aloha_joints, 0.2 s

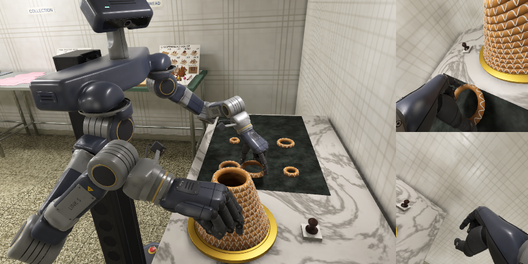R joints 104 58 -55 119 74 -70 -2, 416 -422 243, 43 0 -90, 90 0 43, 12, tips 15 28 124, 15 67 126, 7 43 74, -10 40 66, -22 39 59. L joints 44 51 -78 111 42 -77 21, 460 72 63, 0 0 -100, -83 56 0, 65, tips 15 8 124, 15 -100 125, 6 -43 69, -10 -41 61, -21 -40 55. Torso joints 579. Base. Camera 456 -782 617, -21 88 -43, 98 21 -5
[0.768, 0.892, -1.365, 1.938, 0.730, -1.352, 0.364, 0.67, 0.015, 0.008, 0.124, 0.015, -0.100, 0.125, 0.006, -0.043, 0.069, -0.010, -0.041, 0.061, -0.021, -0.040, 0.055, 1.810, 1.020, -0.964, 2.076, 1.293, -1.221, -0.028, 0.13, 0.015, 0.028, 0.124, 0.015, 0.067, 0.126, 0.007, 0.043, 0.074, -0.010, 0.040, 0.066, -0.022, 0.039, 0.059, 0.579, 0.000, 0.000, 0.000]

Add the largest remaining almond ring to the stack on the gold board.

[0.618, 0.994, -1.266, 1.941, 0.829, -1.425, 0.396, 0.51, 0.015, 0.002, 0.126, 0.015, -0.093, 0.126, 0.006, -0.043, 0.069, -0.010, -0.040, 0.061, -0.021, -0.040, 0.055, 1.809, 1.023, -0.962, 2.075, 1.296, -1.222, -0.027, 0.13, 0.015, 0.028, 0.124, 0.014, 0.067, 0.126, 0.006, 0.043, 0.073, -0.010, 0.040, 0.066, -0.021, 0.040, 0.059, 0.578, 0.000, 0.000, 0.000]
